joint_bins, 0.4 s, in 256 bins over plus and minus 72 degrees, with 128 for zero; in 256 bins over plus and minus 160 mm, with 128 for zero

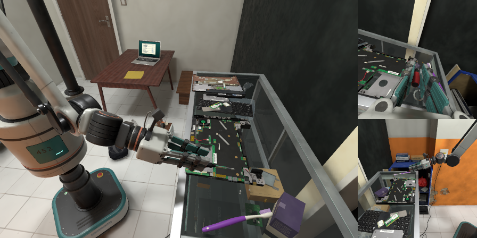R joints -21 42 152 50 32 123, 716 370 1097, 65 68 -34, 73 -68 4, 20. Torso joints 206. Camera 910 151 1462, -62 48 -63, 61 79 0

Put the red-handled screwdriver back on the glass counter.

128 147 142 141 113 123 0 128
